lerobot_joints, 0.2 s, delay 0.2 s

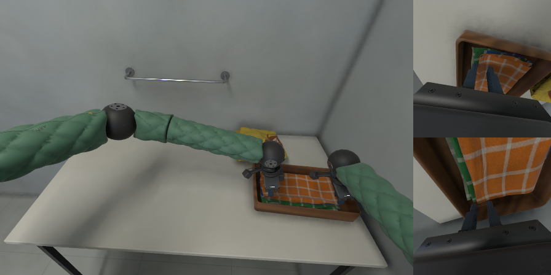R joints 78 53 -93 78 -116 74 -81, 917 -551 71, 18 -30 -94, 93 37 6, 23. L joints 78 -2 -94 69 75 -70 5, 822 -311 72, 13 -17 -98, 93 37 6, 23. Torso joints 708. Base. Camera 264 -315 745, 68 36 -64, 48 -88 2
{"right_j1.pos": 77.8, "right_j2.pos": 53.5, "right_j3.pos": -92.7, "right_j4.pos": 77.7, "right_j5.pos": -116.0, "right_j6.pos": 74.5, "right_j7.pos": -80.7, "right_grip.pos": 21, "left_j1.pos": 77.9, "left_j2.pos": -1.7, "left_j3.pos": -94.4, "left_j4.pos": 69.3, "left_j5.pos": 74.9, "left_j6.pos": -69.9, "left_j7.pos": 5.1, "left_grip.pos": 21, "t1.pos": 707.8, "forward.pos": 0.0, "left.pos": 0.0, "turn_left.pos": 0.0}

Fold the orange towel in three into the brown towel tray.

{"right_j1.pos": 80.4, "right_j2.pos": 54.7, "right_j3.pos": -91.7, "right_j4.pos": 81.2, "right_j5.pos": -115.1, "right_j6.pos": 78.0, "right_j7.pos": -80.1, "right_grip.pos": 23, "left_j1.pos": 81.0, "left_j2.pos": 0.5, "left_j3.pos": -93.5, "left_j4.pos": 73.9, "left_j5.pos": 76.3, "left_j6.pos": -71.9, "left_j7.pos": 6.8, "left_grip.pos": 23, "t1.pos": 707.6, "forward.pos": 0.0, "left.pos": 0.0, "turn_left.pos": 0.0}
